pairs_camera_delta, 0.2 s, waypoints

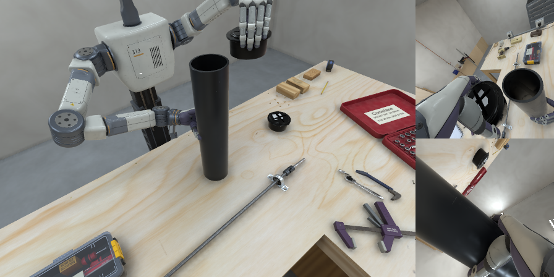R 17 -32 801, 61 49 -62, 79 -46 41, 96, tips 17 -13 122, 23 111 120, 6 110 124, -11 110 121, -27 109 99. L 103 -273 581, 5 76 65, 14 -65 74, 96, tips 15 9 123, 21 -113 119, 4 -112 124, -12 -110 120, -28 -105 102. Base. Camera 801, -6 -70 -71

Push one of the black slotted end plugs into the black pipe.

R: position x=-1 y=-2 z=-1 rotation rx=+0.1 ry=+0.0 rz=-0.1 grip=-2 thumb thumb_x=-8 thumb_y=+30 thumb_z=+2 index index_x=+0 index_y=-16 index_z=+4 middle middle_x=-1 middle_y=-20 middle_z=+2 ring ring_x=+0 ring_y=-13 ring_z=+3 little little_x=+1 little_y=+0 little_z=+0 | L: position x=-5 y=+17 z=-20 rotation rx=-0.2 ry=+0.6 rz=+0.7 grip=-4 thumb thumb_x=-3 thumb_y=-25 thumb_z=+1 index index_x=-2 index_y=+17 index_z=+5 middle middle_x=+2 middle_y=+26 middle_z=+3 ring ring_x=+1 ring_y=+12 ring_z=+3 | base forward=+0 left=+0 turn_left=+0.0
